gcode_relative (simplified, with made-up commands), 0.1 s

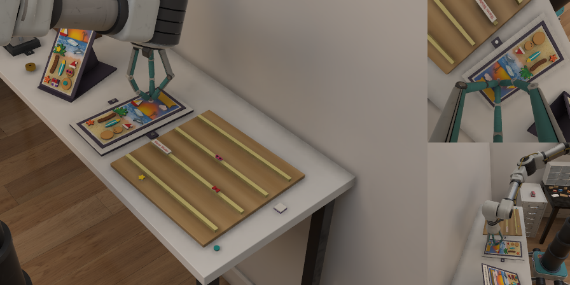R 517 164 46, -4 -1 -100, -45 89 1, 4, tips 0 -8 197, 8 5 199, -7 1 197. Base. Camera -70 -912 925, 45 62 -65, 81 -59 0

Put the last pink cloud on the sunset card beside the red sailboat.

G91 G1 X1.2 Y4.7 Z-1.2 A-0.1 B-0.1 C1.1 S0.0
